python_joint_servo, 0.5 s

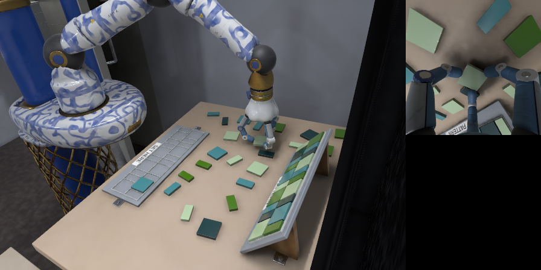R joints -36 61 -29 76 33 51 -16, 595 187 16, 0 1 -100, 97 26 1, 45, tips 0 -30 137, 28 13 134, -27 13 133. Torso joints 596. Base. Camera 865 -470 523, -50 67 -55, 84 53 -12
arm.servo_j([-0.629, 1.058, -0.506, 1.324, 0.583, 0.898, -0.280])
arm.gripper.move(0.045)
arm.move_thumb(0.000, -0.030, 0.137)
arm.move_index(0.028, 0.013, 0.134)
arm.move_middle(-0.027, 0.013, 0.133)
torso.move(0.596)
base.move(0.000, 0.000, 0.000)

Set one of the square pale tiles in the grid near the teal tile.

arm.servo_j([-0.586, 0.805, -0.507, 1.802, 0.594, 0.711, -0.418])
arm.gripper.move(0.030)
arm.move_thumb(0.000, -0.029, 0.137)
arm.move_index(0.019, 0.012, 0.131)
arm.move_middle(-0.019, 0.012, 0.130)
